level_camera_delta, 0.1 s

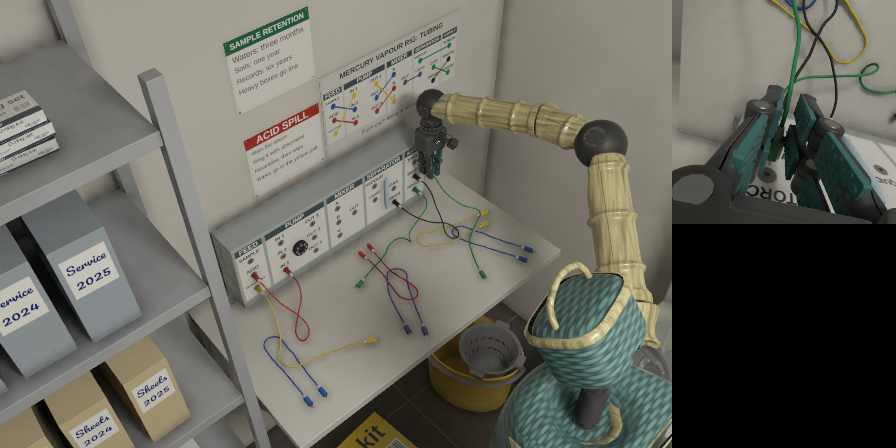R 182 1358 1565, 0 100 0, -78 0 -62, 13. Base. Camera 1539, -5 71 71, 100 7 0

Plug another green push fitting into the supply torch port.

R496500502501500500487 B500500500
